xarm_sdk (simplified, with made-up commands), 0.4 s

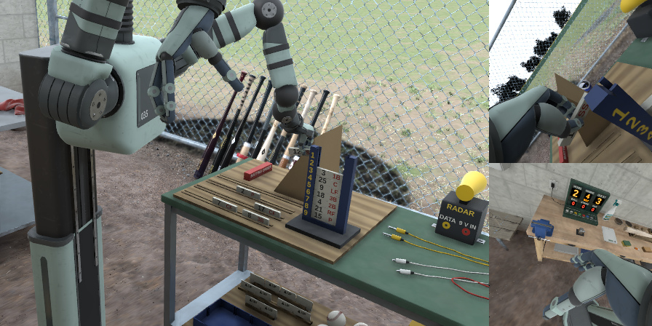R 398 -425 601, 48 -6 -88, -70 -63 -33, 81, tips 13 -10 103, 18 89 104, 3 90 105, -11 90 102. L 436 475 231, 7 20 -98, -36 -91 -21, 4, tips 13 -27 104, 17 -45 105, 4 -42 105, -11 -40 102. Base. Camera 599 -1021 766, -22 90 -37, 96 26 7
right.set_servo_cartesian([397.7, -425.1, 600.7, -159.1, -20.1, -55.2])
right.set_gripper_position(850)
right.move_thumb(12.5, -10.3, 103.3)
right.move_index(17.8, 89.0, 104.3)
right.move_middle(3.3, 89.6, 105.3)
right.move_ring(-10.6, 89.9, 102.2)
left.set_servo_cartesian([436.2, 474.9, 230.8, -167.7, 0.5, -21.4])
left.set_gripper_position(37)
left.move_thumb(13.1, -27.5, 103.9)
left.move_index(17.4, -44.8, 104.8)
left.move_middle(3.8, -42.5, 105.0)
left.move_ring(-10.8, -40.1, 102.0)
base.move(0.0, 0.0, 0.0)

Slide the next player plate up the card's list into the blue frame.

right.set_servo_cartesian([398.1, -424.2, 600.9, -159.1, -20.1, -55.3])
left.set_servo_cartesian([486.9, 445.4, 301.2, -170.1, 1.9, -26.1])
left.set_gripper_position(0)
left.move_thumb(12.2, -37.6, 100.9)
left.move_index(17.1, -38.8, 102.3)
left.move_middle(3.1, -39.4, 103.7)
left.move_ring(-10.3, -39.7, 102.1)
base.move(0.0, -0.1, 0.0)
